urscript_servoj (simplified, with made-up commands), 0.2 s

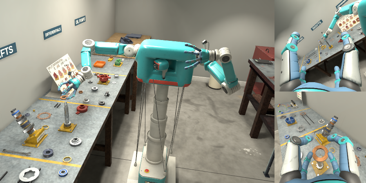R joints 16 93 -35 108 15 -50 -129, 494 -624 269, 75 -49 -44, -65 -42 -64, 60, tips 0 -34 123, 33 0 123, 0 39 124, -39 0 124. L joints 54 41 -3 108 -66 71 -104, 414 116 567, 2 -99 -14, -99 -4 12, 126, tips 0 73 123, 73 0 123, 0 -73 123, -73 0 123. Torso joints 559. Base. Camera 1767 -4 957, -90 -10 -43, -14 99 6
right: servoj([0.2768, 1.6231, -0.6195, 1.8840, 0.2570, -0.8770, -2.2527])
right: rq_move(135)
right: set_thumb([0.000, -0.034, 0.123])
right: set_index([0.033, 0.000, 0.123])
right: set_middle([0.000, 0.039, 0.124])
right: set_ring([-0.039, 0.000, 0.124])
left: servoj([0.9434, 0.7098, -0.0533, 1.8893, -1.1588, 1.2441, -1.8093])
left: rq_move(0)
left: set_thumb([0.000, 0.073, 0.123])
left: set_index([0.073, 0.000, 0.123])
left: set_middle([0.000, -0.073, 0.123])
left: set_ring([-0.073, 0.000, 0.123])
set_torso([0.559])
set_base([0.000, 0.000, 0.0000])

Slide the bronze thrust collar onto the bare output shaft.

right: servoj([0.2841, 1.6161, -0.6220, 1.8779, 0.2611, -0.8785, -2.2626])
right: rq_move(165)
right: set_index([0.034, 0.000, 0.123])
right: set_middle([0.000, -0.001, 0.107])
right: set_ring([0.001, 0.000, 0.107])
left: servoj([0.9446, 0.7078, -0.0553, 1.8807, -1.1582, 1.2466, -1.8152])
set_base([-0.018, 0.000, 0.0000])
